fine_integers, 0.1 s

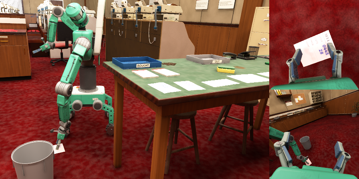R 433 -36 771, 25 96 -7, 86 -26 -43, 116. L 245 398 30, 34 5 -94, 15 -99 0, 76. Base. Camera -120 1989 1082, -16 -93 -32, -99 15 5
43295,-3609,77124,-15904,-7340,-10350,11600,24471,39777,3037,-30586,-2227,-5473,7558,0,0,0

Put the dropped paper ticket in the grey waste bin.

43293,-3598,77097,-15886,-7340,-10363,11600,24257,39828,1062,-30592,-2247,-5436,6792,-1,-20,-1
